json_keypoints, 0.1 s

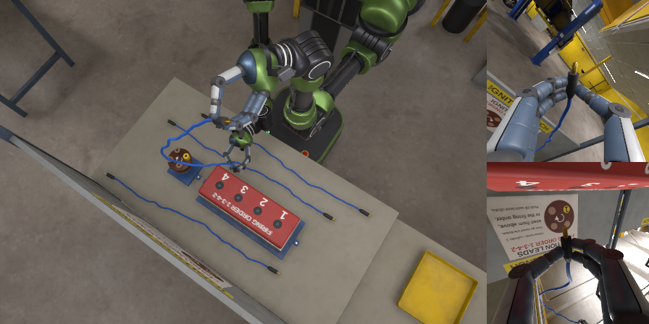R 627 32 1057, 91 42 7, -42 91 -5, 8, tips 0 -14 144, 12 12 146, -12 12 147. L 718 137 1746, 100 0 -3, 2 -68 73, 8, tips 0 18 143, 12 -7 146, -12 -7 146. Base. Camera 901 351 2313, -23 -23 -95, -57 82 -6
{"right": {"points": [518.3, -18.7, 1049.4, 632.9, 18.7, 1058.1, 621.1, 44.5, 1056.7], "thumb": [0.0, -13.6, 143.6], "index": [11.5, 11.9, 146.1], "middle": [-11.5, 11.9, 146.5]}, "left": {"points": [597.8, 136.9, 1748.6, 718.0, 127.1, 1755.7, 717.6, 146.2, 1735.3], "thumb": [0.0, 18.0, 143.4], "index": [11.5, -7.5, 145.8], "middle": [-11.5, -6.7, 145.7]}, "base": [0.0, 0.0, 0.000]}

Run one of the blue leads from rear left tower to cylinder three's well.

{"right": {"points": [548.3, -76.8, 1036.0, 649.4, -17.0, 1062.8, 638.6, -0.5, 1059.3], "thumb": [0.0, 16.0, 126.6], "index": [11.5, -14.1, 133.1], "middle": [-11.5, -14.2, 132.6]}, "left": {"points": [612.8, 135.3, 1720.7, 732.9, 127.4, 1723.2, 732.4, 140.1, 1707.7], "thumb": [0.0, -10.1, 129.3], "index": [11.5, 17.4, 130.9], "middle": [-11.5, 18.2, 130.7]}, "base": [-0.1, 0.1, 0.000]}
